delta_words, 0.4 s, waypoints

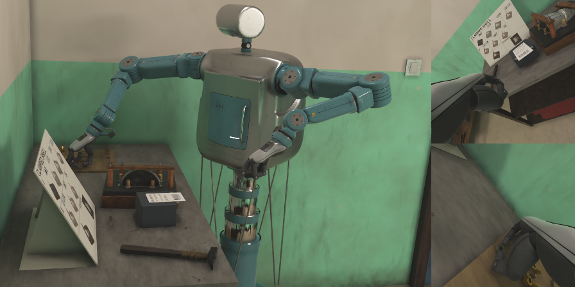R -493 679 2059, 0 100 0, -87 0 -50, 8, tips 18 30 107, 18 62 108, 6 44 65. L 164 547 1600, 0 100 0, 87 0 49, 0, tips 33 -78 95, 29 -110 121, 5 -40 64. Base. Camera 1535, 2 26 97, 100 -6 0

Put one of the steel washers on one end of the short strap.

R right 39 up 49 near 40 ccw 7 close 8t500502498i500496498m500500500 L right 0t500500500i500500500m500500500
